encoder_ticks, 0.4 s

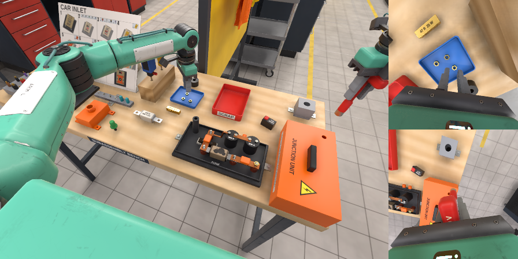R joints 113 42 -108 89 -74 88 -157, 642 -256 215, 0 -1 -100, 37 -93 0, 21. L joints 83 34 -88 69 85 -87 -15, 730 261 45, -1 0 -100, 77 64 -1, 19. Torso joints 659. Base. Camera 130 25 545, 60 21 -77, 32 -95 0
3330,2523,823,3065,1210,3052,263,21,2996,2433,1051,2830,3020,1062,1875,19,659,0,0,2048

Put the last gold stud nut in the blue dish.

3332,2522,824,3064,1212,3055,262,0,3042,2443,1054,3002,3047,1016,1903,19,656,0,0,2048
